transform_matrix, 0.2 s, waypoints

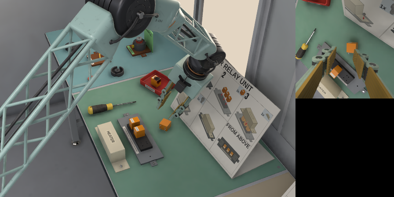R 493 -753 106, 31 24 -92, -80 -45 -39, 50. Base. Camera -566 -240 1206, 69 -28 -67, -38 -93 0
matrix: 0.512 -0.800 0.313 0.493 -0.857 -0.454 0.244 -0.753 -0.053 -0.393 -0.918 0.106; gripper: 0.050
base: 0.000 0.000 0.000

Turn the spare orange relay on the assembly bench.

matrix: 0.299 -0.923 0.241 0.496 -0.946 -0.253 0.205 -0.752 -0.128 -0.289 -0.949 0.107
